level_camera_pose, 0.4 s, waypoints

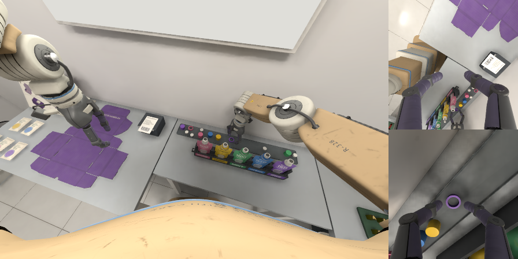R 224 654 394, 0 100 0, 40 0 -92, 39, tips 0 -28 146, 0 28 146. L -277 345 219, 0 100 0, -32 0 95, 40, tips 0 29 146, 0 -28 146. Base. Head 0 55. Camera 685, 0 82 57, 100 0 0
R556664348500600500540500408039t500500500i500500500 L431586305500600500468500595040t500500500i500500500 B500500500 E500500

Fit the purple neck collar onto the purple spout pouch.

R556667349500600500540500408039 Lt500501500i500499500
